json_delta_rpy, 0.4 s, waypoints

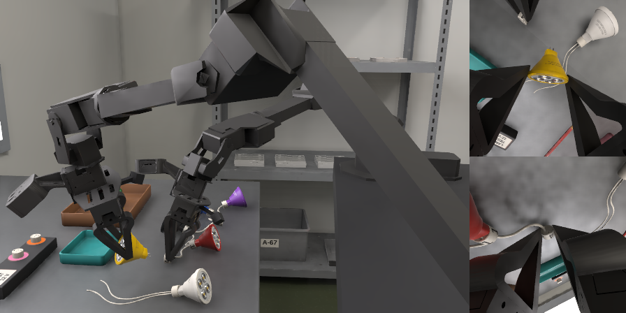R 455 74 19, 33 31 -89, -14 95 28, 16. L 493 169 73, -21 -17 -96, -54 84 -3, 48. Camera 214 706 355, 20 -95 -24, -98 -21 1

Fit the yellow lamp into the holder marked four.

{"right": {"position": {"x": -4.9, "y": -0.6, "z": 5.0}, "rotation": {"roll": -3.2, "pitch": -10.3, "yaw": 7.9}, "grip": 0.09}, "left": {"position": {"x": 0.1, "y": 0.0, "z": 0.0}, "grip": 0.58}}
